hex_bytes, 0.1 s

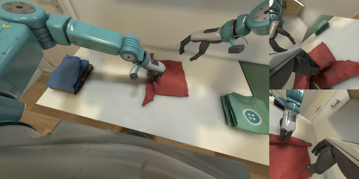R 251 301 347, -6 100 6, -68 -8 73, 41, tips 15 19 124, 21 75 125, 4 75 125. L 109 396 275, 10 99 2, -99 10 -10, 0, tips 14 -39 125, 22 -51 126, 4 -49 126. Base. Head 12 62. Camera 453, 0 88 47, 100 0 0

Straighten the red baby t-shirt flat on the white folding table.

8008008008008008009338008008008008008008008008007EA83B7C183F806801FFF800800800800800800800800800800800800800800
